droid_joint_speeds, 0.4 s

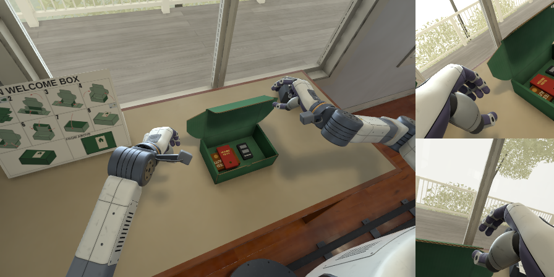R joints 64 37 -65 129 3 -89 92, 577 -81 296, 65 24 -72, 76 -28 59, 35, tips 15 22 124, 23 72 125, 6 71 125, -10 40 66, -22 40 59. L joints 37 70 -30 115 82 -53 18, 534 268 212, 9 -35 -93, -92 33 -21, 34, tips 15 -22 124, 21 -71 125, 4 -71 125, -12 -72 122, -28 -74 109. Torso joints 661. Base. Camera 178 357 775, 52 -28 -80, -37 -93 9

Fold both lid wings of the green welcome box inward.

[-0.19, 0.26, 0.52, -0.05, 0.70, 0.11, 0.45, 0.64, 0.000, 0.000, 0.000, 0.000, 0.000, 0.000, 0.000, 0.000, 0.000, 0.000, 0.000, 0.000, 0.000, -0.003, 0.001, -0.02, -0.07, 0.04, -0.15, -0.07, 0.04, 0.76, 0.64, 0.000, 0.000, 0.000, 0.000, 0.000, 0.000, 0.000, 0.000, 0.000, 0.000, 0.000, 0.000, 0.000, 0.000, 0.000, -0.001, 0.000, 0.000, 0.000]
